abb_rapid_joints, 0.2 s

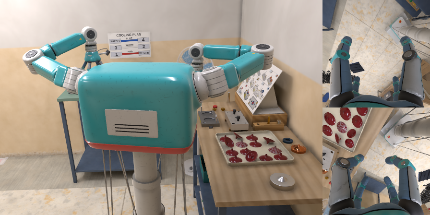R joints 84 61 -66 126 100 -92 -7, 348 -185 312, 0 0 -100, 0 100 0, 67, tips 0 -45 123, 36 0 124, 0 36 124, -36 0 124. L joints 67 83 -38 116 -73 109 -37, 368 355 397, 0 0 -100, 0 -100 0, 126, tips 0 73 123, 73 0 123, 0 -73 123, -73 0 123. Torso joints 585. Base. Camera -1036 -323 796, 91 21 -37, 21 -98 -5
T_ROB_R: MoveAbsJ [83.5,60.5,-65.6,126.1,100.0,-91.6,-6.5], vmax, fine, tool0;
T_ROB_R: g_MoveTo 67.0;
T_ROB_R: Set_thumb [0.0,-44.5,123.3];
T_ROB_R: Set_index [35.8,0.0,123.5];
T_ROB_R: Set_middle [0.0,35.9,123.5];
T_ROB_R: Set_ring [-35.8,0.0,123.5];
T_ROB_L: MoveAbsJ [66.8,82.8,-37.7,116.1,-72.7,108.5,-37.2], vmax, fine, tool0;
T_ROB_L: g_MoveTo 126.1;
T_ROB_L: Set_thumb [0.0,72.7,123.1];
T_ROB_L: Set_index [72.8,0.0,123.1];
T_ROB_L: Set_middle [0.0,-72.8,123.1];
T_ROB_L: Set_ring [-72.8,0.0,123.1];
Set_torso [584.7];
Set_base [0.0,0.0,0.0];

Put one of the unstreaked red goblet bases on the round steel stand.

T_ROB_R: MoveAbsJ [76.2,68.6,-66.5,133.0,95.1,-88.0,-9.6], vmax, fine, tool0;
T_ROB_R: g_MoveTo 46.2;
T_ROB_R: Set_thumb [0.0,-32.5,123.3];
T_ROB_R: Set_index [22.8,0.0,123.5];
T_ROB_R: Set_middle [0.0,22.9,123.5];
T_ROB_R: Set_ring [-22.8,0.0,123.5];
